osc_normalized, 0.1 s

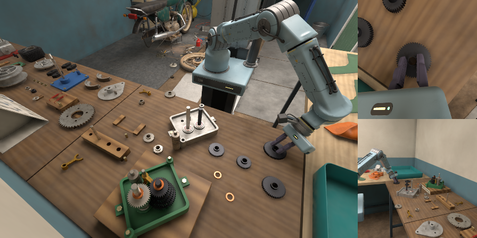R 534 400 23, 43 -48 -77, -75 -66 -1, 22. Base. Camera 1006 273 538, -60 -35 -72, -48 88 -3

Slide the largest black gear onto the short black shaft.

[0.000, -0.020, 0.033, 0.000, 0.000, 0.000, 1.00, 0.000, 0.000, 0.000]
